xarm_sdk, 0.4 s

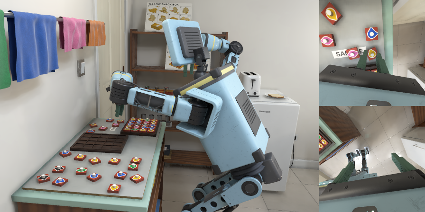R 311 -300 1133, 0 0 -100, 0 -100 0, 110. L 583 86 920, 17 1 -99, 0 -100 -1, 26. Base. Camera -266 1342 1392, 41 -87 -27, -90 -43 3
right.set_servo_cartesian([310.8, -300.1, 1133.0, 180.0, 0.0, 0.0])
right.set_gripper_position(850)
left.set_servo_cartesian([583.4, 85.8, 919.6, -179.6, -9.9, -0.2])
left.set_gripper_position(198)
base.move(0.0, 0.0, 0.0)

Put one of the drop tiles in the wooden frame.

left.set_servo_cartesian([581.2, 82.8, 906.6, -179.7, -9.9, -0.2])
left.set_gripper_position(167)
base.move(-0.1, 0.2, 0.0)
